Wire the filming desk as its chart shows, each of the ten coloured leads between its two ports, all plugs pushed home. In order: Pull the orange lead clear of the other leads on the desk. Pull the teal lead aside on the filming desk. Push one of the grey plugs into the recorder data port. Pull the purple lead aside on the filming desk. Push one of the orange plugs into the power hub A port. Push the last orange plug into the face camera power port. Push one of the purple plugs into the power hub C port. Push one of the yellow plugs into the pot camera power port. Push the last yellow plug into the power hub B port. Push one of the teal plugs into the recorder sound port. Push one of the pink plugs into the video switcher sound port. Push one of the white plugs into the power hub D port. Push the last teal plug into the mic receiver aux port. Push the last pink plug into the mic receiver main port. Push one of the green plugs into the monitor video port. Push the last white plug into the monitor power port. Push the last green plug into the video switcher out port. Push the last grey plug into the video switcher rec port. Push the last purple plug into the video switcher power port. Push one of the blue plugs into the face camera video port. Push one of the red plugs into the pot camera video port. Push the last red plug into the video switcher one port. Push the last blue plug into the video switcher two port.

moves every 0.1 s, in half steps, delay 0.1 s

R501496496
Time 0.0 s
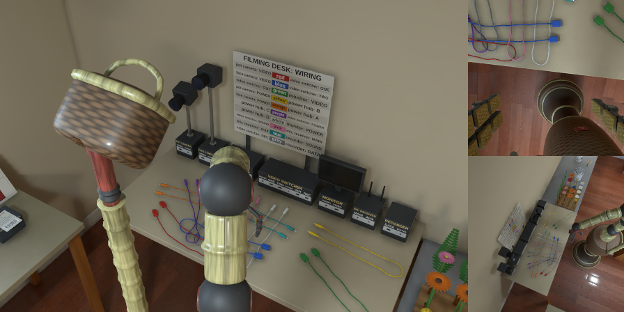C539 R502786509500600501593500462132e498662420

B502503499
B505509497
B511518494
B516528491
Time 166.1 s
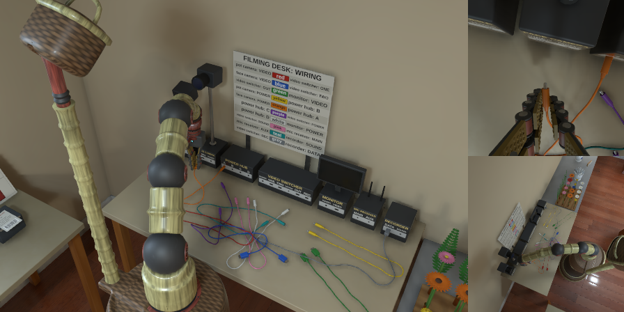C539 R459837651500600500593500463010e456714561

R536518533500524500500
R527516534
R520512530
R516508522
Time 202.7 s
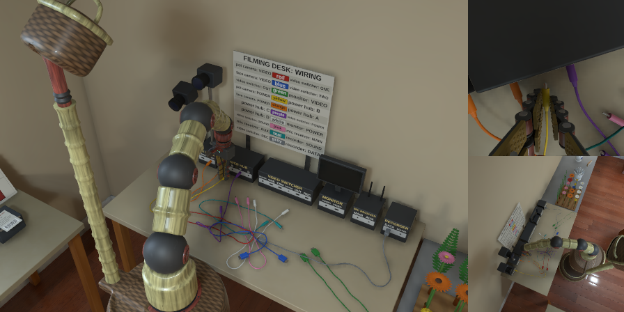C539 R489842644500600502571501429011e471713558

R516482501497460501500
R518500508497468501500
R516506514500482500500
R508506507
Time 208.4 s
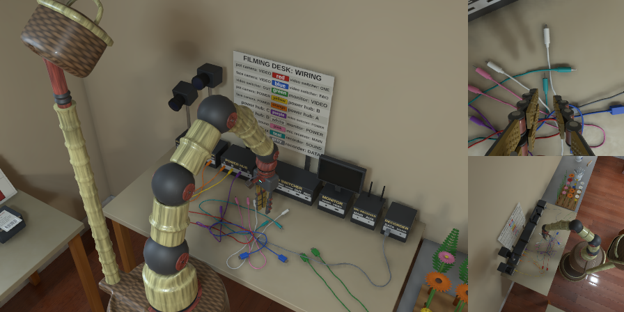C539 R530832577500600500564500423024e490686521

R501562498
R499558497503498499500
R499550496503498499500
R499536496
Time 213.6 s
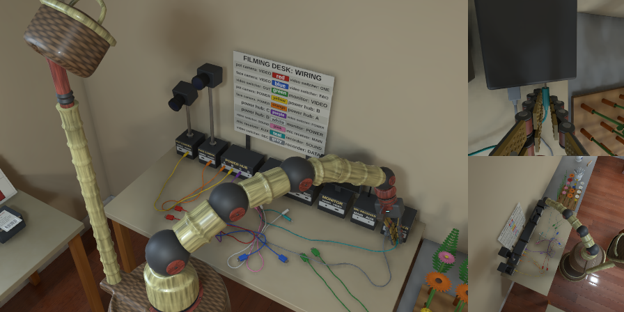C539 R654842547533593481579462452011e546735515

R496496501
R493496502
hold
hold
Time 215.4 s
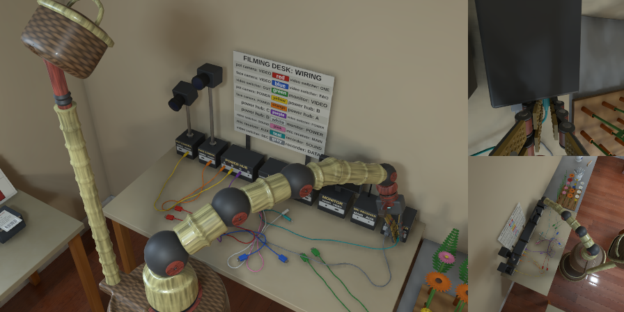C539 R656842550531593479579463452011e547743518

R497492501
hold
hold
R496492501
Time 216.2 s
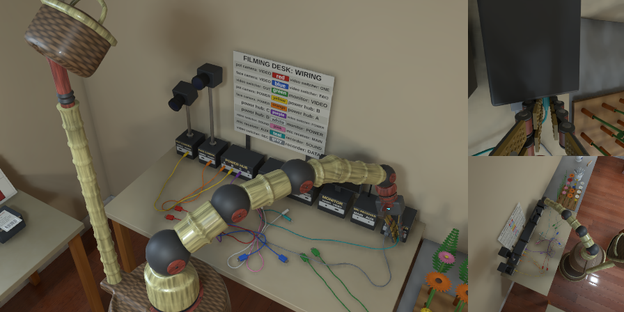C539 R656842550533593481579462452011e546739517

hold
hold
hold
hold
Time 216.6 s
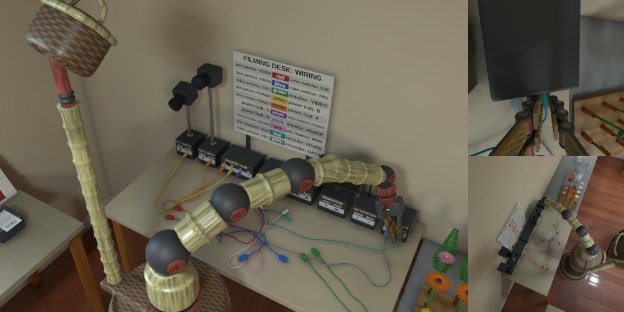C539 R655842549532593481579462452011e546737516

hold
R497492501496502501500
R499492504492504504500
R501492509
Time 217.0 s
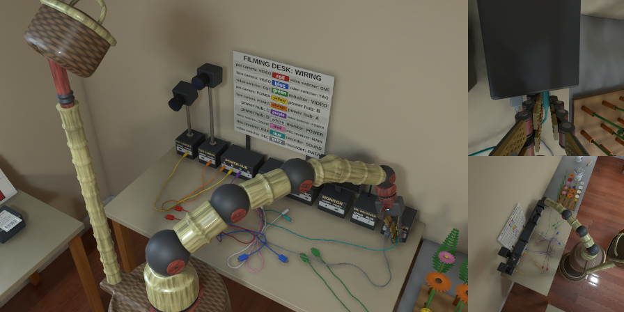C539 R655842549532593479579462452011e546739517

R503494509
R504494512
R504494512
R508494515
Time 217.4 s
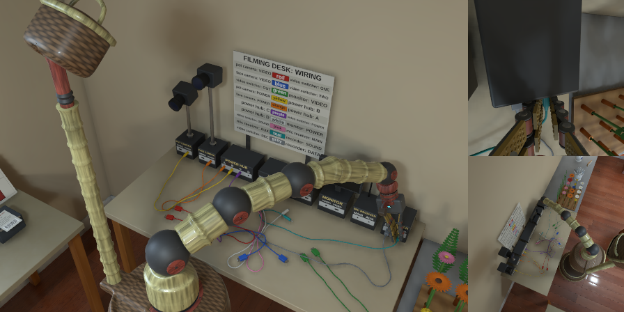C539 R656842550529593476579463452011e547745519

R509494518
hold
hold
R503494505
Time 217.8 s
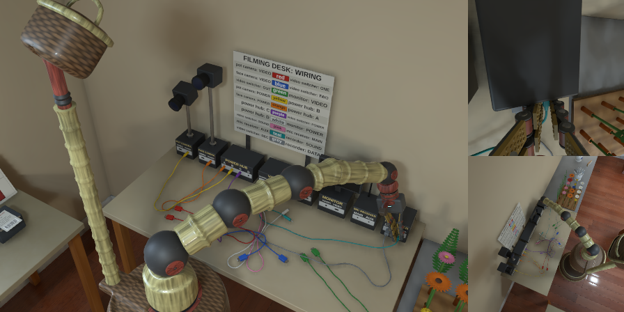C539 R656842551530593478580463452011e548746519

R498494499
R496494499
hold
hold
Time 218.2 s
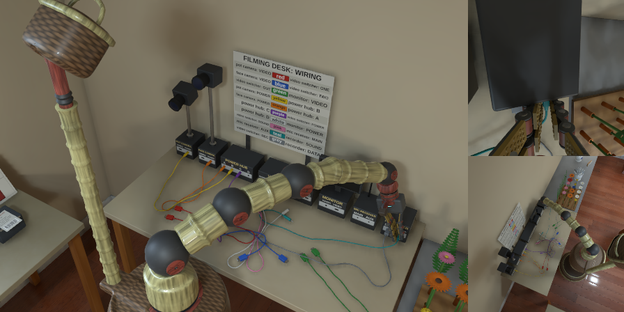C539 R656842551530593478580463452011e547744518

hold
R497494501498500499510
R498496499498500499508
hold
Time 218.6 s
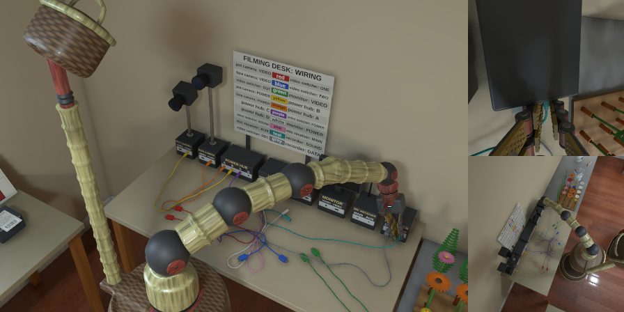C539 R656842551530593478580463453011e547744518

hold
hold
hold
hold
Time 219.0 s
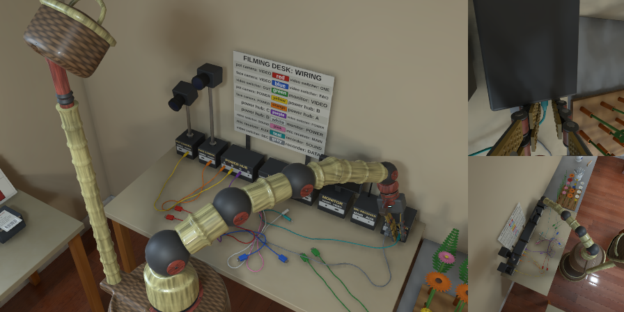C539 R656842551530593478580463453018e547744518

R494498500503500497500
R492500497506498494482
hold
hold
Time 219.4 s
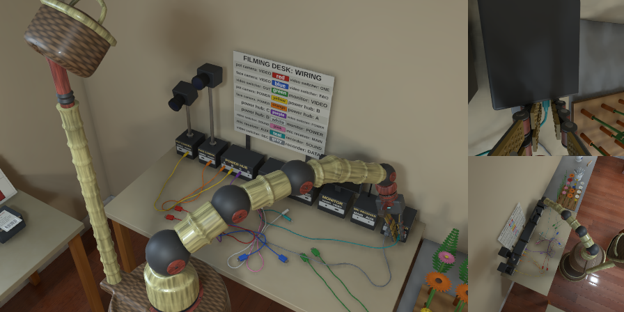C539 R656842551533592481579462452012e546740517

R497494497502500501500
hold
hold
hold
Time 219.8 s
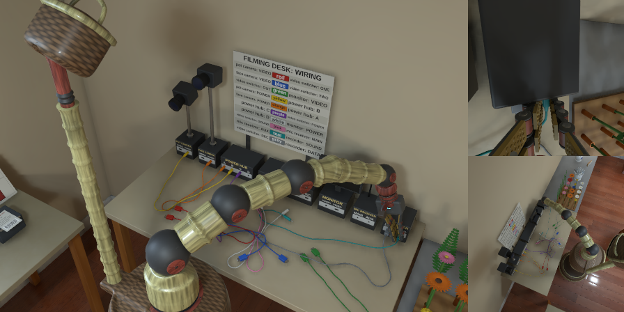C539 R656842551533593481579462452011e546740517

hold
R496496499493500489500
R494496498487500481500
R494498500485500474500
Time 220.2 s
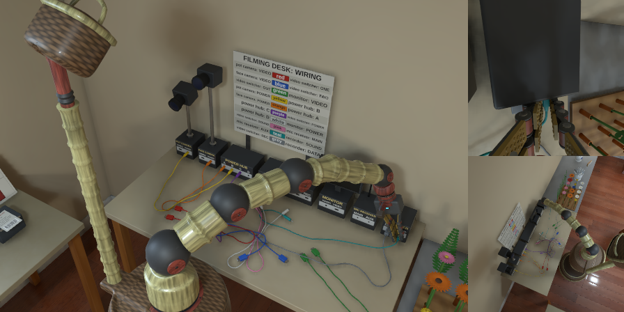C539 R656842551538590478577457453011e546739518

R494498500484500472500
R494498500483500473500
R496498501485500476500
R497496501489500482500
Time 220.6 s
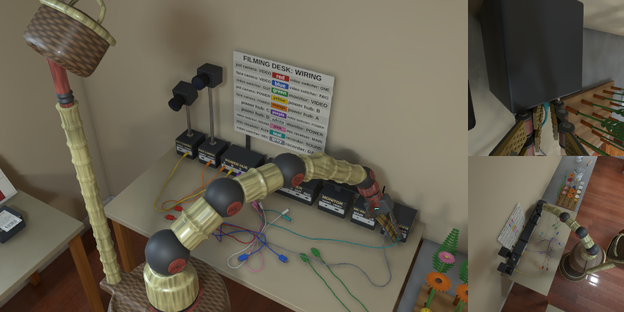C539 R655843551557575467564434461011e539739524

R501496504495500490500
R504494508
R505496510
R506496513
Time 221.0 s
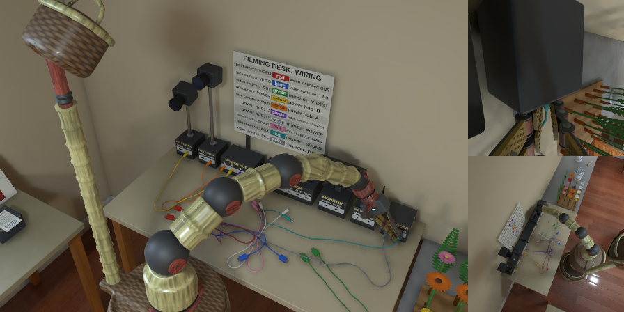C539 R655843552559573465562431463010e539740525

R505496510
R501496503
R495496496
R496496494
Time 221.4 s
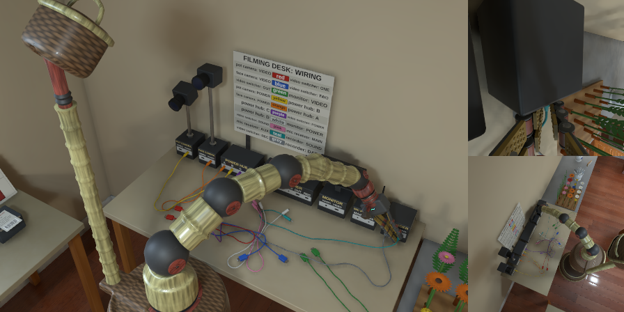C539 R655843552560572465562431462010e539740525

hold
R495494496
hold
hold
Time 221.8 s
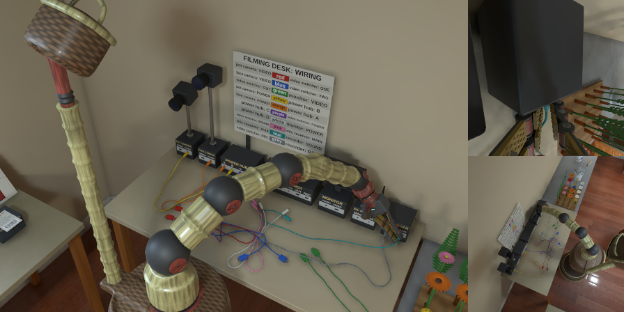C539 R655843552560572465562431462010e538739525

R496494499
R497494501499500497513
hold
hold
hold
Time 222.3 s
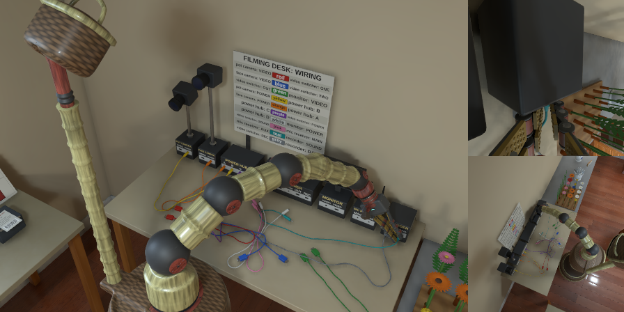C539 R655843552560572465562431463010e538739525

hold
hold
hold
hold
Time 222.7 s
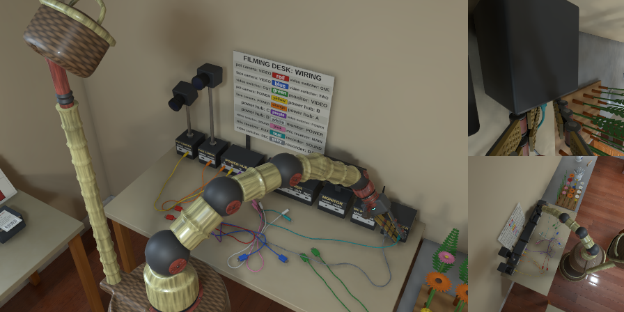C539 R656842551560572465561431462023e538739525

R493502502
R489486496501500503500
R483468488504500508500
R465450478510498516500
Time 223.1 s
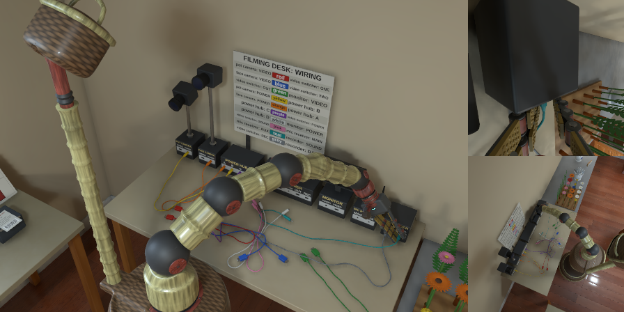C539 R655841551559573466563432462024e538735523

R446442474513496523500
R421456497511488523500
R403476527508480520500
R392490547505478516500
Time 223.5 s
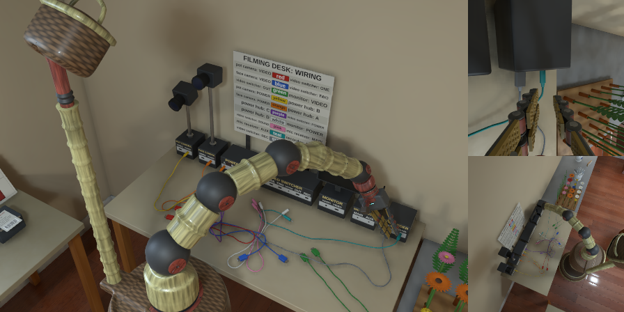C539 R642832550550583476574445462024e531716518

R392490553506478515500
R390492552505478516500
R389490550503476516500
R389490548503476516500
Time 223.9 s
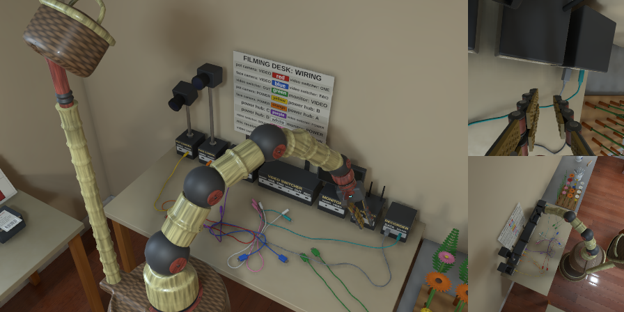C539 R619830561544589488585454474024e520704519

R389490550503476518500
R391488550503476518500
R391490550503476518500
R389490550501478517500
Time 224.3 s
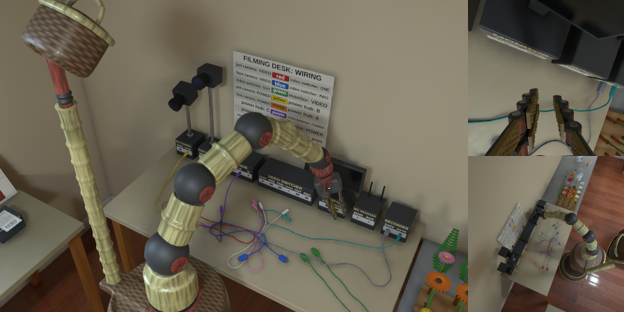C539 R596828572536593497593464489024e510696521

R388490552501476517500
R388490552501476517500
R391490550499476516500
R391490548499476516500
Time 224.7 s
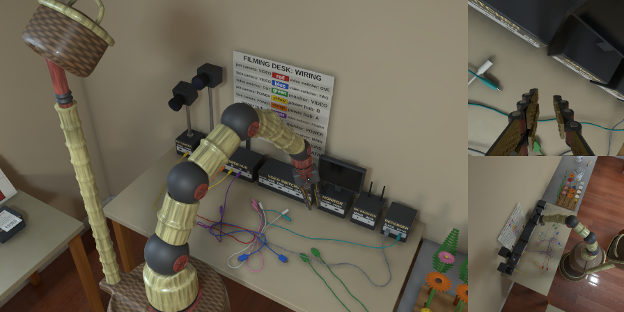C539 R572827584525597502597475506024e501691524

R389490548499476516500
R389490548497476516500
R391490550496476518500
R391490550496476518500
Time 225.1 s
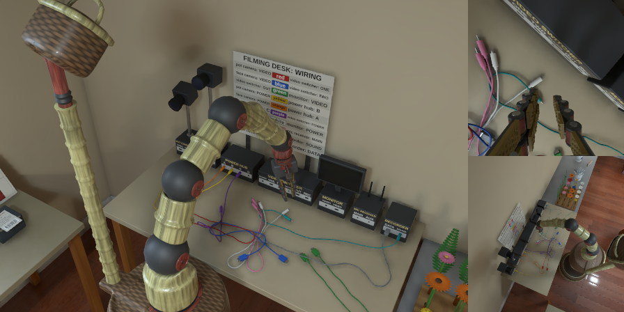C539 R549825595515599503596485524024e493689528

R394492547497476516500
R402500541495478515500
R417508536496482513500
R448520523497488509500
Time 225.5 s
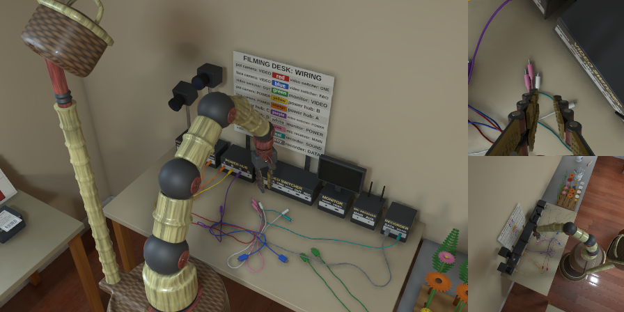C539 R529825605505600502592495538024e487689532

R476528509
R493518502501498503500
hold
hold
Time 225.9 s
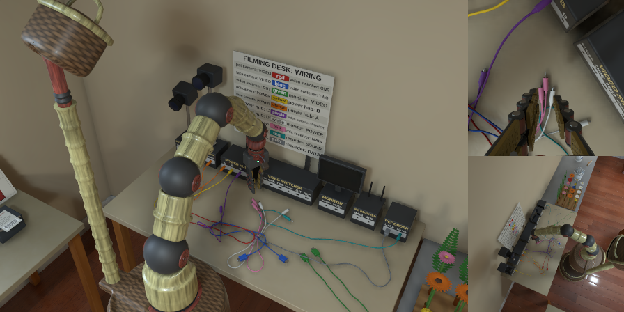C539 R522830609501600500590499544024e486692536

hold
R499498497
hold
R501498496
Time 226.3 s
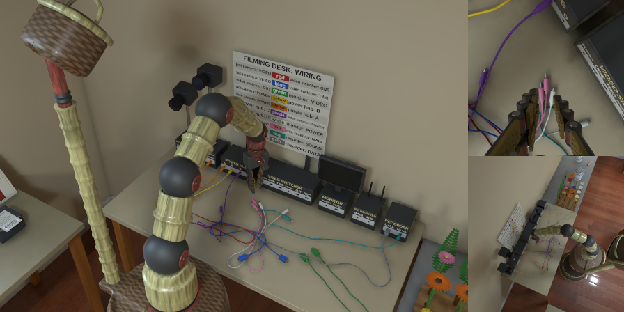C539 R522830608501600501590499544024e486692536

R504498495
hold
hold
hold
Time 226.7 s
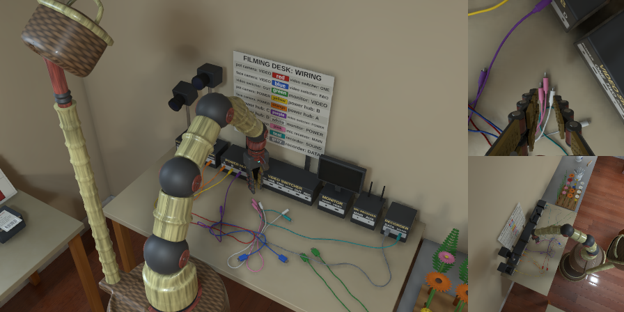C539 R522830608501600501590499544024e486692536

R492514510500500500491
R487532525500502500500
R482548536
R483554539502502501500
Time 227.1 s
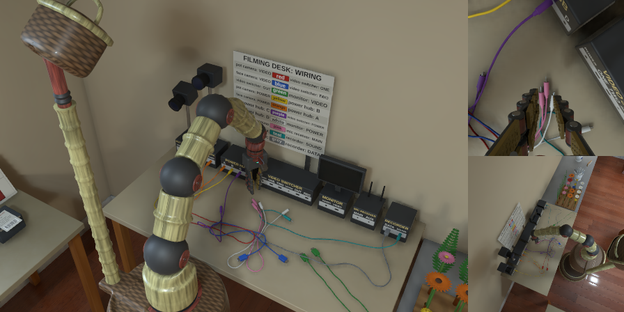C539 R520835612501600500590499543024e486698542

R487558525502502501500
R495556509
R499542497
R503526492
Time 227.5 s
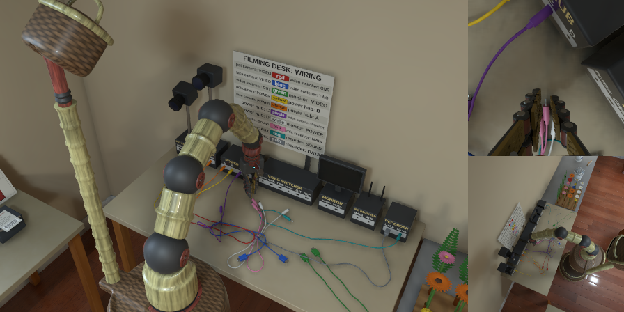C539 R518848618500600500591500542015e488707548

R508510484
R511500474
R514496471
R514496469
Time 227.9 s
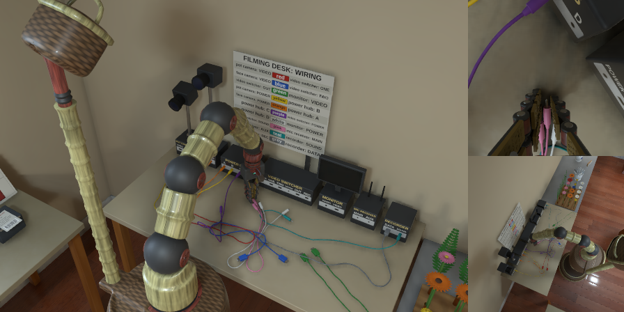C539 R519851615500600501591499542015e489707547

R514498471
R511496474
R506496483
hold
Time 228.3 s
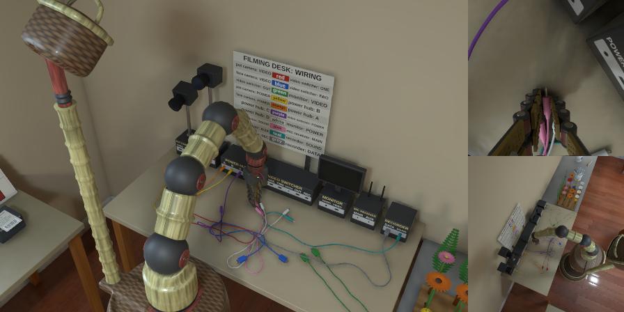C539 R522851609500600501591499542015e490704544

R501498496
hold
hold
hold
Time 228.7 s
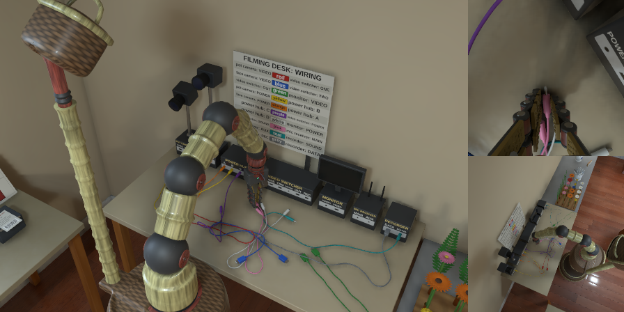C539 R522851609500600501591499542015e490705544

hold
R501494496
hold
hold
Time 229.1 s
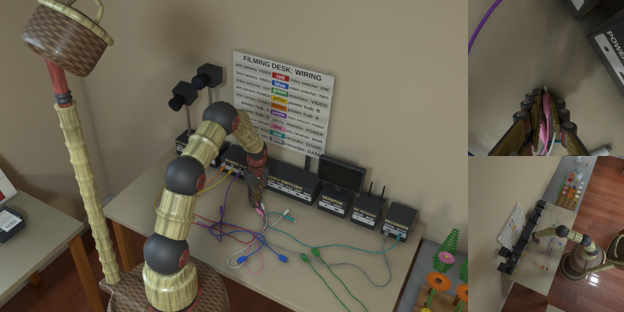C539 R523851608500600501591499542015e490704544

hold
hold
hold
R503496492500506500500
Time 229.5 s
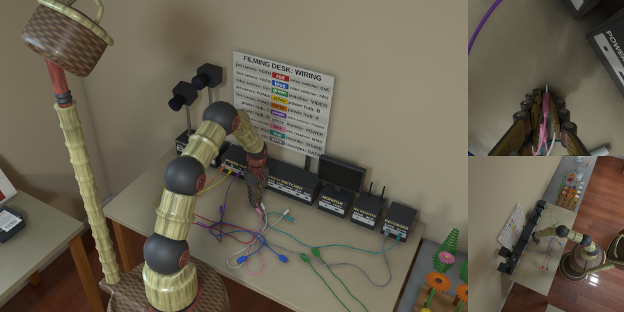C539 R523851608500600501591499542015e490704544

R504496487500512500500
R504496487500512500500
R505496491502510501500
R504496495
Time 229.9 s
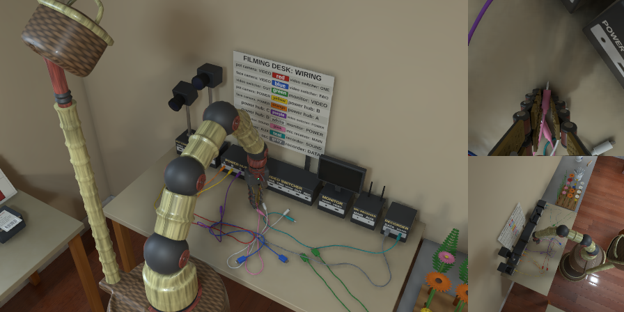C539 R523851607500600501594499535015e491704543

R501496496500502500500
hold
R501496498500500500493
R501496496500500500493
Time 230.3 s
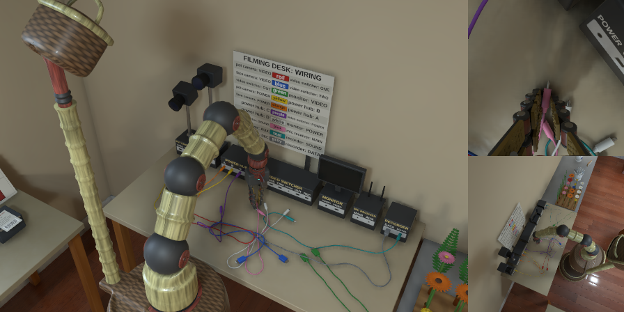C539 R523851606500600501594499533015e491704543

R501496496500500500493
hold
hold
R501496498500500500494
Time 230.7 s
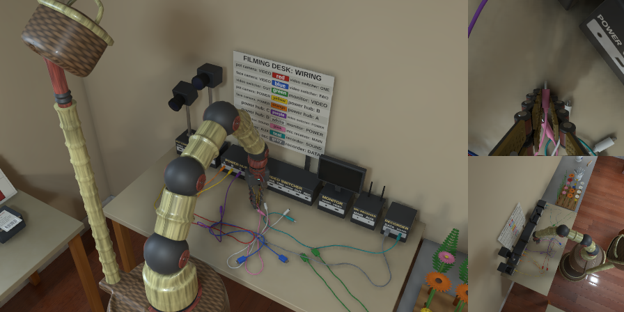C539 R524851606500600501594499533011e491704543

R501496498500500500494
R501496498500500500494
hold
hold
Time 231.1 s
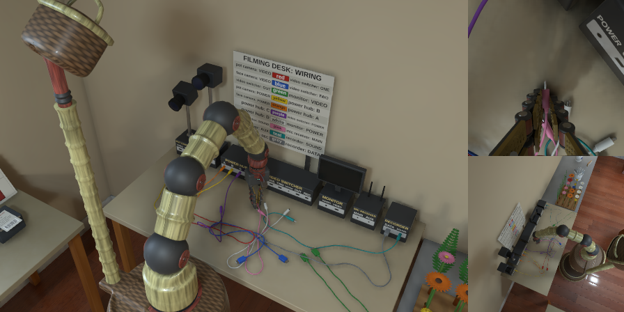C539 R524850606500600500594499533011e491704543

hold
hold
R501476496
R503454497502502501500
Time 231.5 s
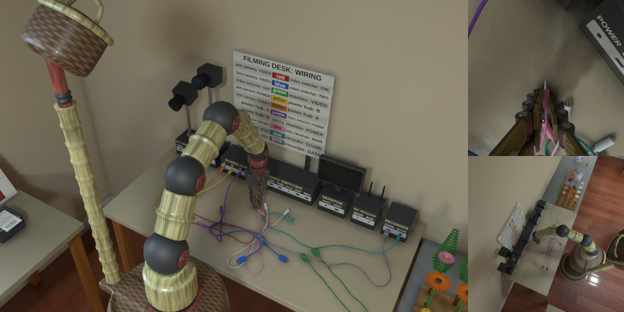C539 R524849606500600500594499533011e491703542

R518442497504514501500
R532450498506530502500
R552472500509546503500
R565492502512556502500
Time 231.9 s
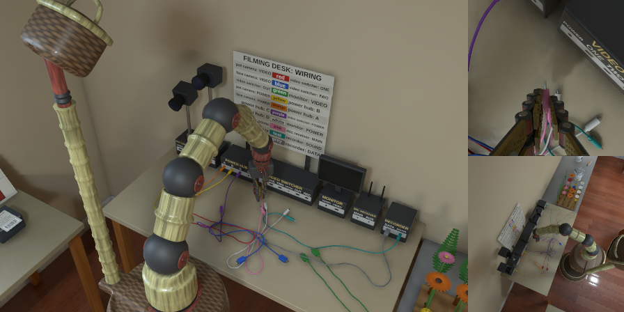C539 R530839606500600505599499513011e493698537

R571500502513560500500
R569498502513562498500
R565498500512558496500
R559500499510552495500
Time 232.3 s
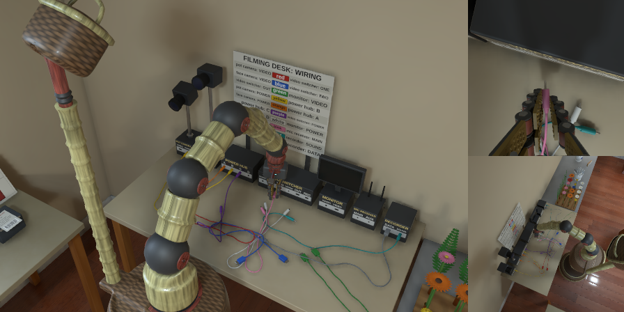C539 R545840607505599514595500468011e499699535

R546504502508538496500
R528508505505524497500
R513504504503512497500
hold
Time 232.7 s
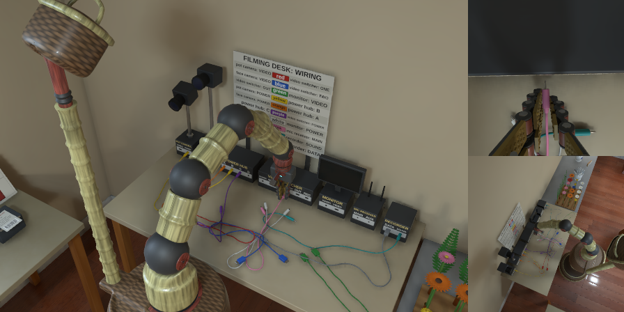C539 R553842608509598516586500449011e501701535

hold
hold
hold
hold
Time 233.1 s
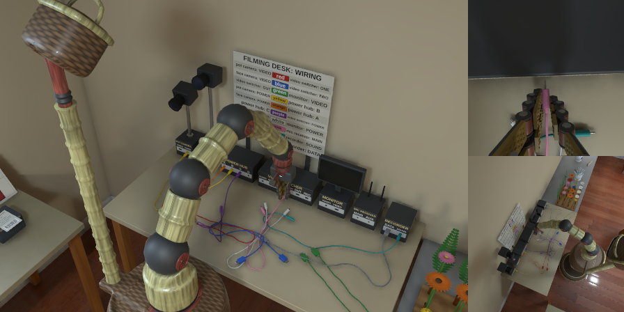C539 R553842608510598517586500449011e501701535

hold
R499498497
hold
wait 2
R501498503497500501500
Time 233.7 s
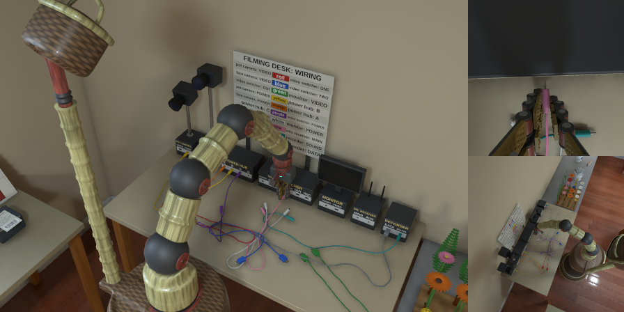C539 R553842608510598516586500449011e501701535

R503502505
R504502506497502501500
R504500506
R506496508
